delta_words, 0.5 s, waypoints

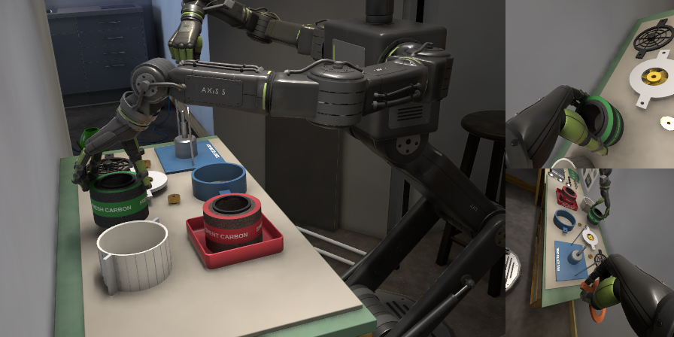R -177 290 1415, 0 100 1, -29 1 -96, 5, tips 15 31 125, 17 56 127, 7 45 63, -10 43 56, -22 42 51. L -268 378 885, 0 100 0, 98 0 -21, 96, tips 16 10 124, 21 -104 125, 4 -103 125, -13 -98 122, -28 -106 101. Base. Camera 486, -2 38 93, 100 4 0

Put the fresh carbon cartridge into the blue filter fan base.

R right 0 close 5t501515496i502484494m500500501r500500500l500500500 L right 34 up 100 away 161 ccw 2 close 13t499473504i499515504m500510500r500502500l500500500 B500500500
